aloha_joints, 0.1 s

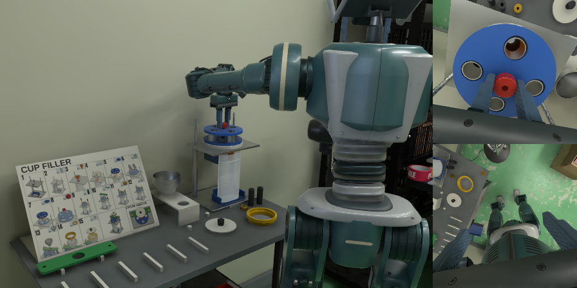R joints 144 17 -92 93 143 -100 81, 288 -11 674, 0 0 -100, 0 -100 0, 110. L joints 69 59 -66 71 78 -93 -116, 517 454 317, 0 0 -100, -81 59 0, 31. Torso joints 495. Base. Camera -1115 185 705, 95 17 -27, 19 -98 3
[1.212, 1.025, -1.150, 1.236, 1.360, -1.614, -2.028, 0.28, 2.515, 0.292, -1.603, 1.628, 2.496, -1.741, 1.406, 1.00, 0.495, 0.000, 0.000, 0.000]

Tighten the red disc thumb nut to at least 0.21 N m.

[1.216, 1.028, -1.155, 1.244, 1.363, -1.614, -2.522, 0.17, 2.516, 0.294, -1.602, 1.631, 2.496, -1.740, 1.407, 1.00, 0.495, 0.000, 0.000, 0.000]
